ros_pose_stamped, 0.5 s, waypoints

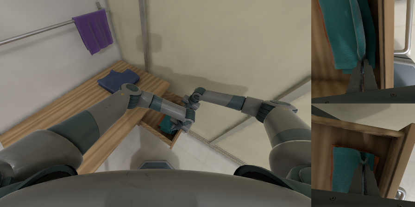R 600 -235 714, 12 20 -97, -51 -83 -23, 6. L 436 -134 713, 12 20 -97, -51 -83 -23, 5. Base. Head 0 54. Camera 128 -3 1481, 58 0 -82, 0 -100 0
right_pose: {position: {x: 0.5996, y: -0.2349, z: 0.7137}, orientation: {x: -0.956, y: 0.271, z: -0.030, w: 0.111}}
right_gripper: {position: 0.0055}
left_pose: {position: {x: 0.4359, y: -0.1340, z: 0.7132}, orientation: {x: -0.956, y: 0.270, z: -0.030, w: 0.112}}
left_gripper: {position: 0.0051}
base: {forward: 0.0000, left: 0.0000, turn_left: 0.000}
head: {pan: 0.001, tilt: 0.951}

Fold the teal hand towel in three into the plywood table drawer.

right_pose: {position: {x: 0.5997, y: -0.2367, z: 0.7101}, orientation: {x: -0.959, y: 0.272, z: -0.020, w: 0.077}}
right_gripper: {position: 0.0042}
left_pose: {position: {x: 0.4351, y: -0.1359, z: 0.7093}, orientation: {x: -0.959, y: 0.272, z: -0.021, w: 0.078}}
left_gripper: {position: 0.0043}
base: {forward: 0.0001, left: 0.0001, turn_left: 0.000}
head: {pan: 0.001, tilt: 0.950}
